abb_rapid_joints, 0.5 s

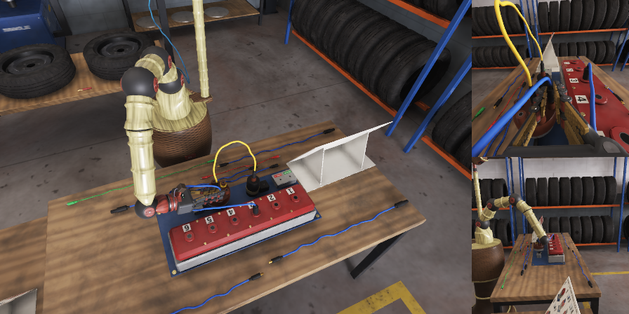R joints 26 40 28 81 60 89 29, 593 -3 152, 1 96 -28, 100 -1 -1, 14. Torso joints 218. Base. Camera 1163 -217 1059, -59 30 -75, 44 90 1
MoveAbsJ [25.9,39.6,28.0,80.7,60.4,88.6,28.5], vmax, fine, tool0;
g_MoveTo 14.2;
Set_torso [218.3];
Set_base [0.0,0.0,0.0];

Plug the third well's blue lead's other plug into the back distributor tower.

MoveAbsJ [25.9,39.9,28.0,80.5,60.3,88.7,28.5], vmax, fine, tool0;
g_MoveTo 0.3;
Set_base [-0.1,-0.1,0.0];
